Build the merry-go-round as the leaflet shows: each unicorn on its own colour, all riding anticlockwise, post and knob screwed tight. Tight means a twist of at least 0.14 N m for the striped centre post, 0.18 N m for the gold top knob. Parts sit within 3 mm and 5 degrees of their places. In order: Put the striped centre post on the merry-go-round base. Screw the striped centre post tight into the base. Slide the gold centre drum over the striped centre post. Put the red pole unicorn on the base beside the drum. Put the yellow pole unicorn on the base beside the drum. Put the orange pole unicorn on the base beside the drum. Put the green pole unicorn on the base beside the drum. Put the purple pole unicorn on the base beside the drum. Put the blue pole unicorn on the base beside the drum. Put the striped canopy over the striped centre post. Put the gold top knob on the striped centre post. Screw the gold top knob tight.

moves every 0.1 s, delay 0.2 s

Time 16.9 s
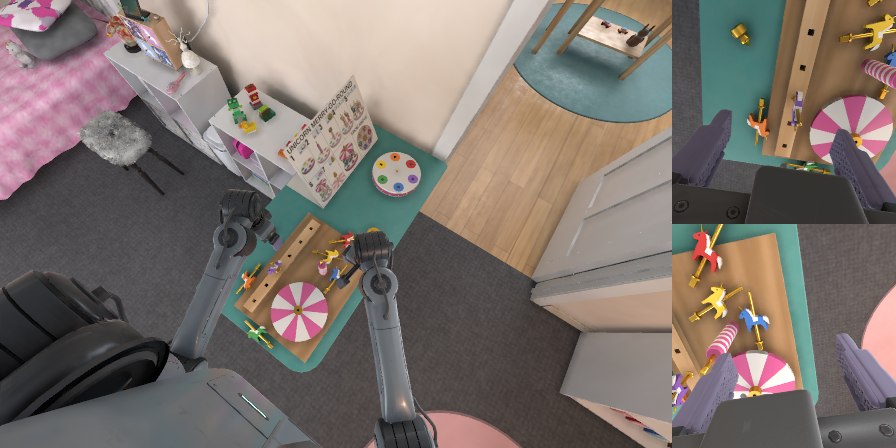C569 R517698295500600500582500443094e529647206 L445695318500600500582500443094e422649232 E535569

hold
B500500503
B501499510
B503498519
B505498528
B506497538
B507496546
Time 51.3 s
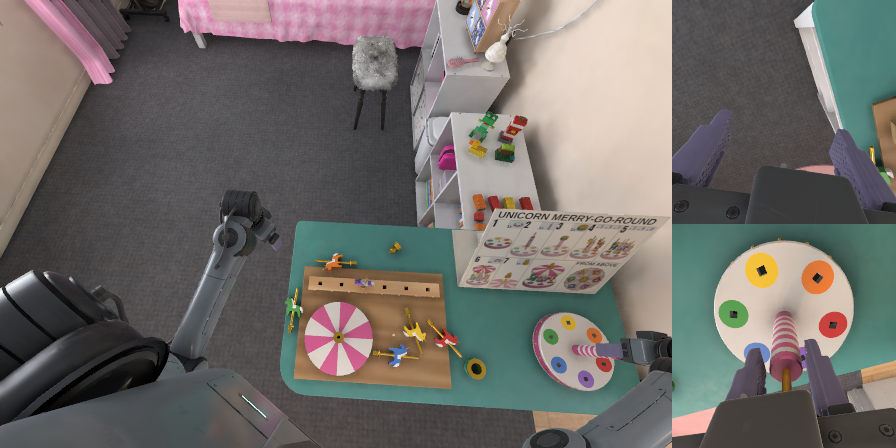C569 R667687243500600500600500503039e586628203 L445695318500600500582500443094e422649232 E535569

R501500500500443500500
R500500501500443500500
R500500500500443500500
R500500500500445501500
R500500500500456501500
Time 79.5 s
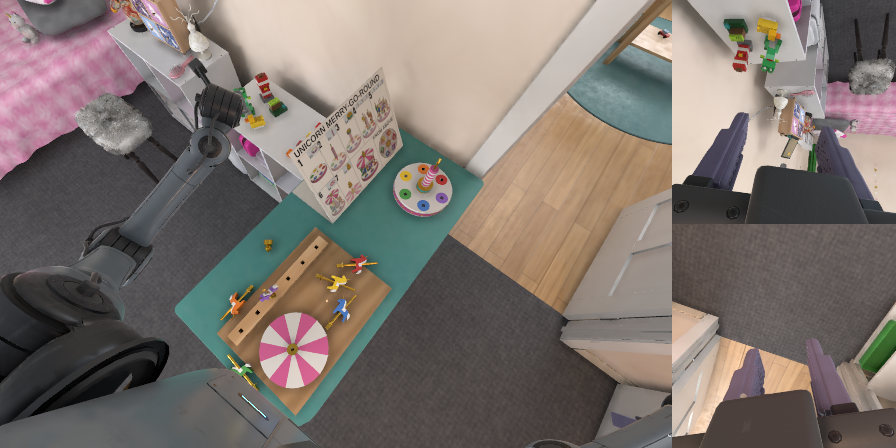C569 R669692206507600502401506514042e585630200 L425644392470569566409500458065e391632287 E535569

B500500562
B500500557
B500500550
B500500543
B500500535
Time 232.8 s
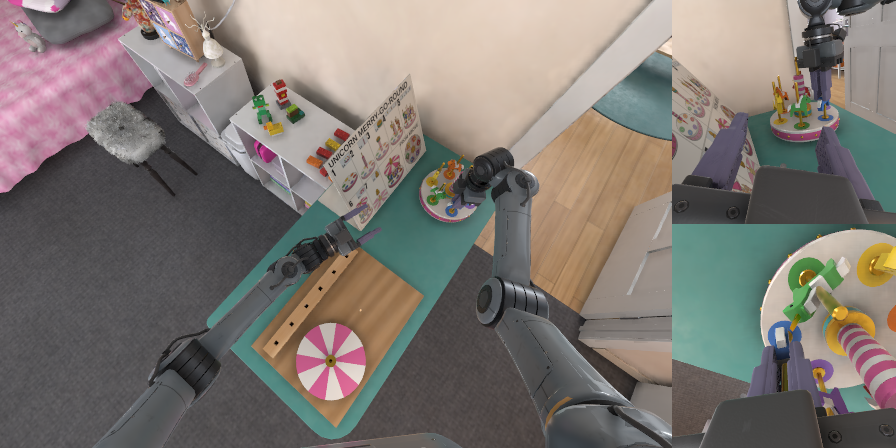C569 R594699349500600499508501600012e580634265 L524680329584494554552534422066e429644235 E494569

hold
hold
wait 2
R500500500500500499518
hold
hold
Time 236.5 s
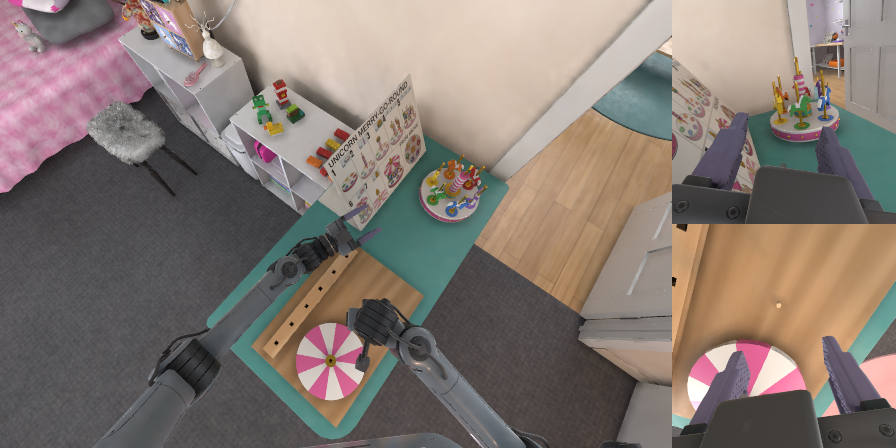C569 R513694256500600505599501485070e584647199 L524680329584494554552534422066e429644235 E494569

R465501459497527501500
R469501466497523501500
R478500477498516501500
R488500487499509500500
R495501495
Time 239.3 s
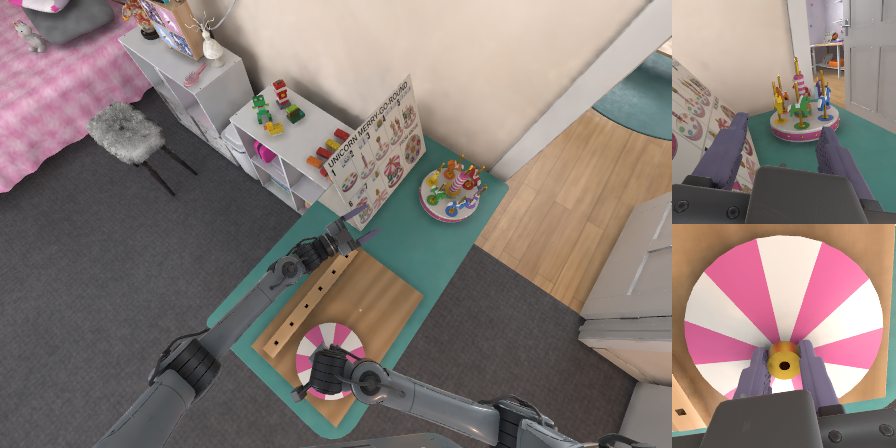C569 R495710234500600500576500435029e582649210 L524680329584494554552534422066e429644235 E494569

hold
R500496500
R500490501
R498480502500500501500
R495470503501500503500
R490460507503500506500
R486454512503500508500
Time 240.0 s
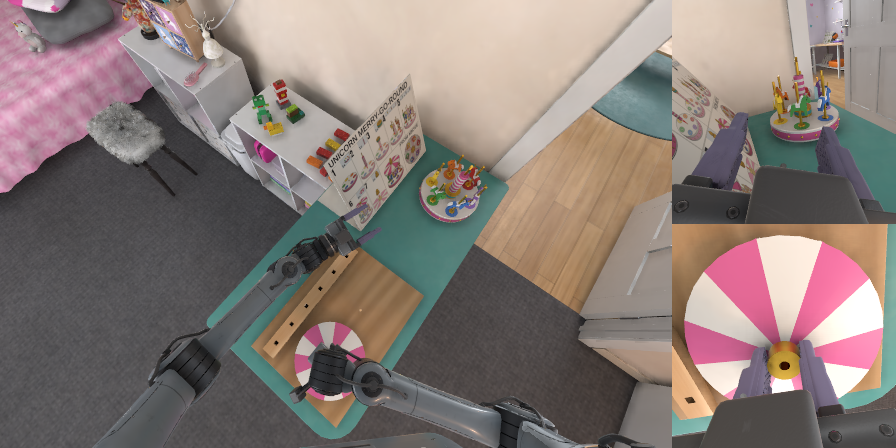C569 R494702235497600500576502435029e582649209 L524680329584494554552534422066e429644235 E494569

R486452518504500509500e490502494
R490454522505500509500e490502496
R501462531506502505500e494501502
R512471540507503502500e497501507
R520478547507503500500e500501510
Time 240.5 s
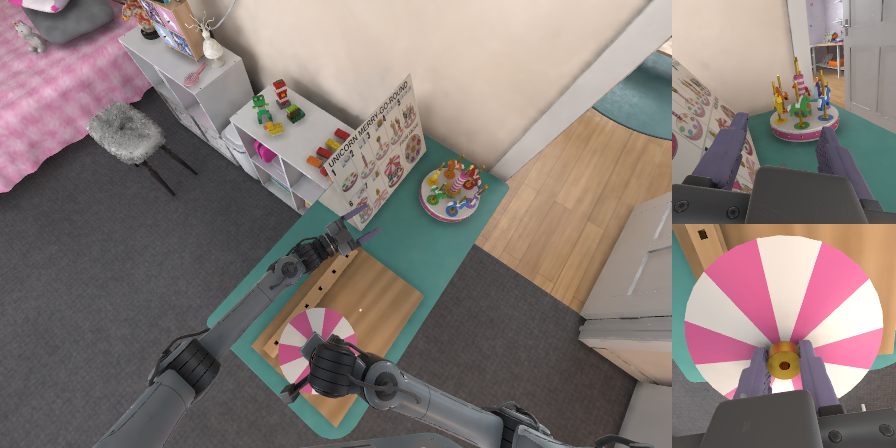C569 R490676249483598510574520435029e578649208 L524680329584494554552534422066e429644235 E494569

R525481550508504498500e501501512
R527482551508504497500e501500514
R527483551508504497500e501500516
R527483551508504497500e500501517
R527482551508504497500e500501518
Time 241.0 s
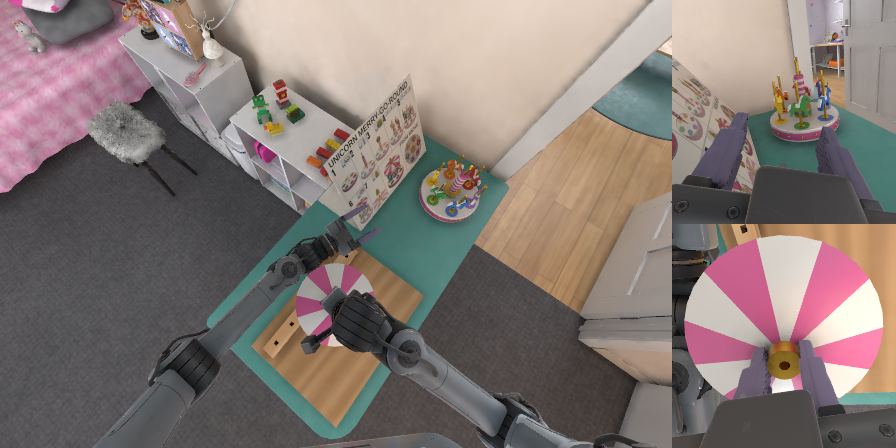C569 R502667273487596524570526434029e578650213 L524680329584494554552534422066e429644235 E494569

R527482551509505498500e499500519
R527482551509504498500e499499520
R527482551508504497500e499499522
R527482551508504497500
R527482551509504498500
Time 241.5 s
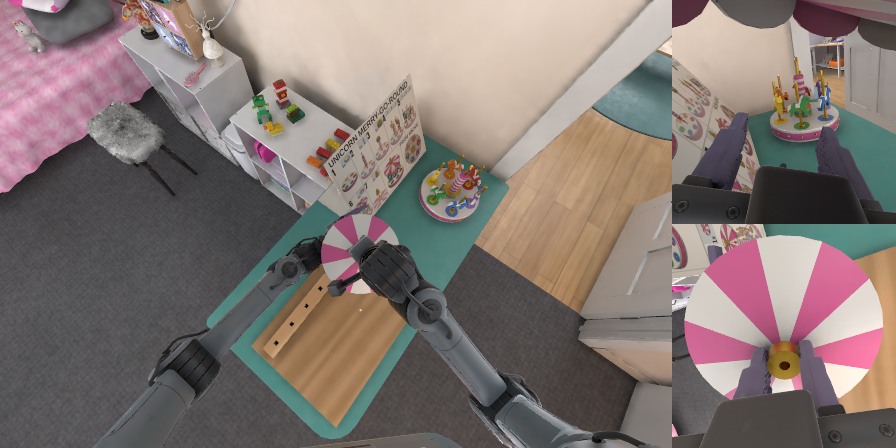C569 R518656304494591540566534433029e576650223 L524680329584494554552534422066e429644235 E494569

R527481551509504498500
R527481551508504498500
R527481551508504498500
R527482551509504498500
R528482550509504498500
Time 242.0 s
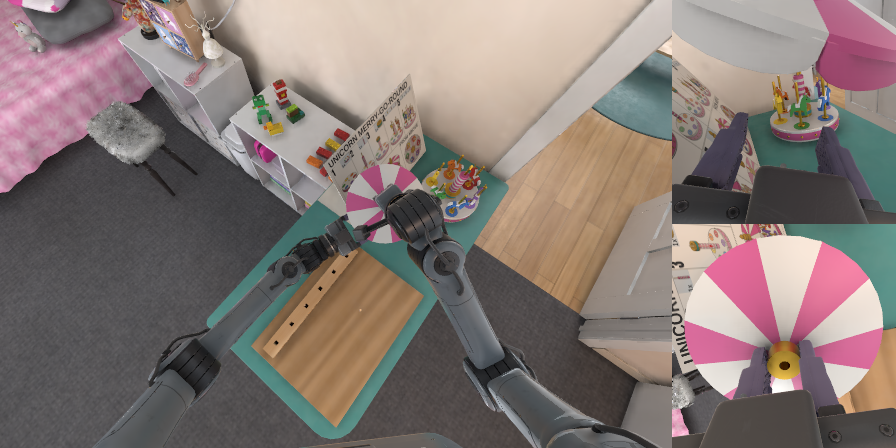C569 R531647329500585552563541434029e575648237 L524680329584494554552534422066e429644235 E494569

R531486546505504499500
R535491542499504501500
R540499535492505503500
R545507528486506504500
R548511524482507504500
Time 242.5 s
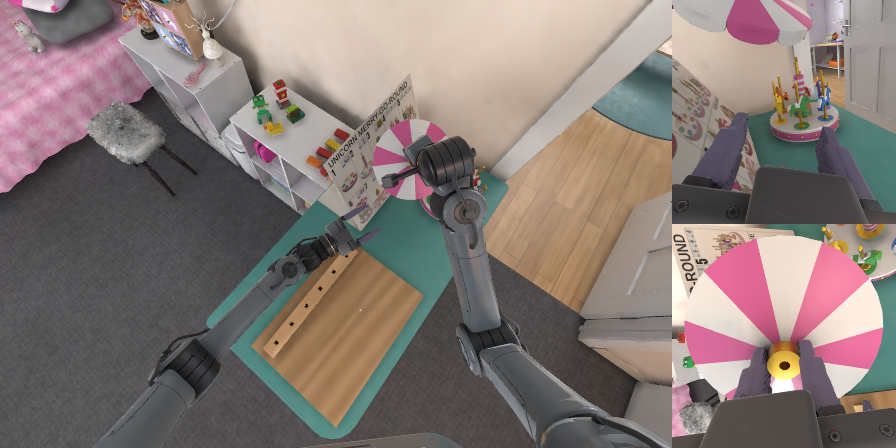C569 R550642353504584553557542430029e568644250 L524680329584494554552534422066e429644235 E494569

R550511522480507504500
R550511522479507504500
R550511521480507503500
R548511518482507502500
R543513515484506502500
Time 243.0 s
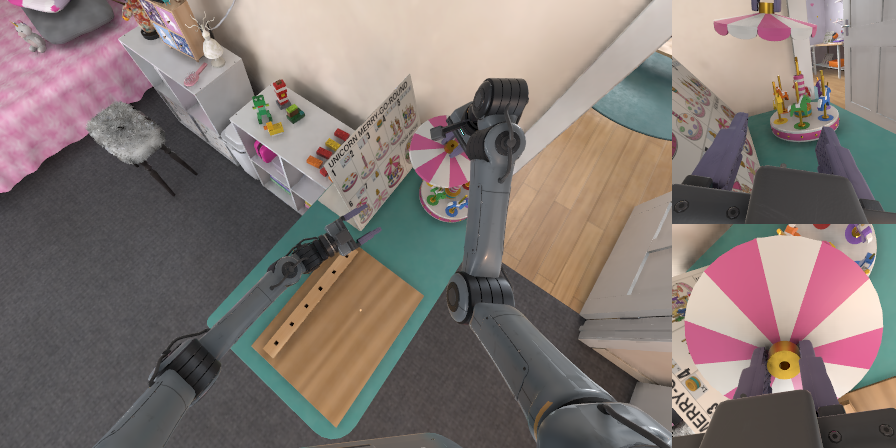C569 R577648366501598518545516412029e568629273 L524680329584494554552534422066e429644235 E494569

R534517507489504501500
R526521498494502500500
R519526492497501500500
R515525491
R510518493
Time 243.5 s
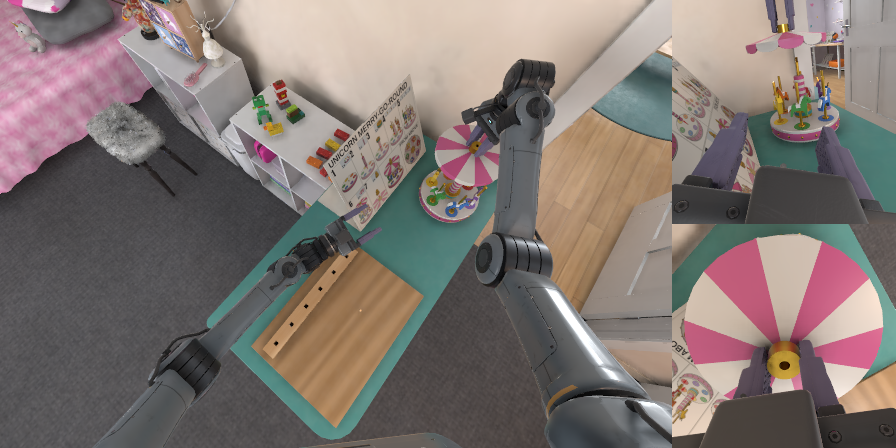C569 R595660368500600500539500408029e576619281 L524680329584494554552534422066e429644235 E494569

R506511496
R503505498
hold
hold
hold
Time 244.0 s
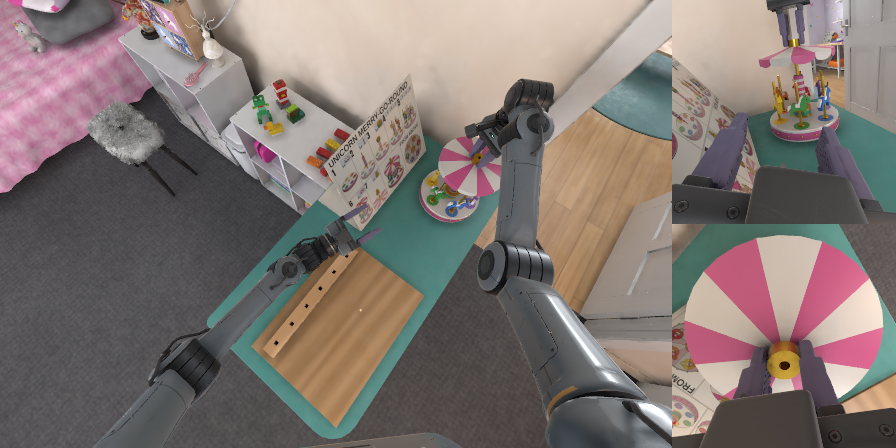C569 R597664366500600500539500408029e577622279 L524680329584494554552534422066e429644235 E494569

hold
R500500501
R500502501
R500503500
R500504500
R500504500
R500504500
R500504500
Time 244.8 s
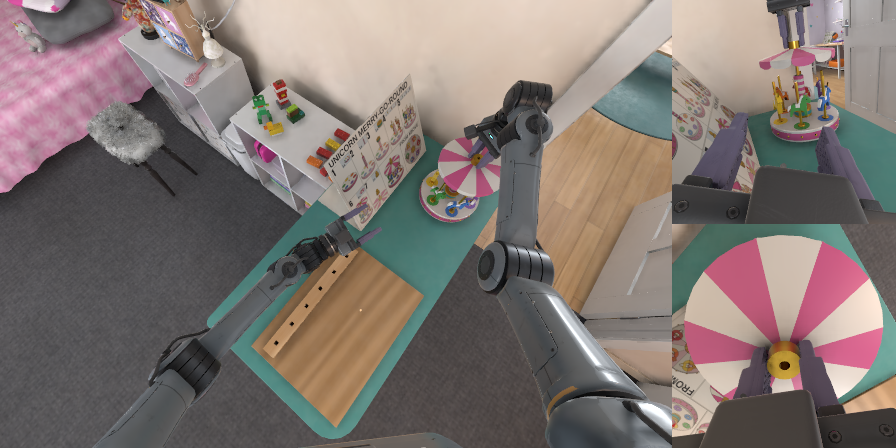C569 R597666366500600500539500408029e577622279 L524680329584494554552534422066e429644235 E494569

R500504500
hold
hold
hold
R500502500
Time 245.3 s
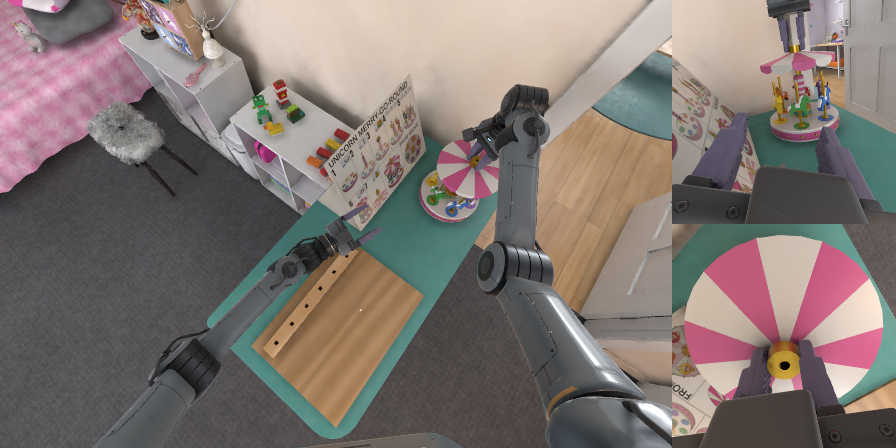C569 R597668366500600500539500408029e577622279 L524680329584494554552534422066e429644235 E494569

R500505500
R500511500
R500515500
R500516500
R500516500
R500512500
